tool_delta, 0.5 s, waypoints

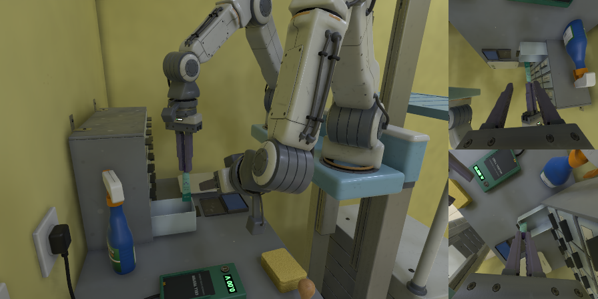R -98 257 650, -1 100 4, -94 -2 34, 8. L -17 250 531, -39 48 79, -90 0 -44, 44. Camera 461, 0 31 95, 100 -1 0

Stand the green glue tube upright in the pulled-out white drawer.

R497508571498497492493 L500500500500500500500
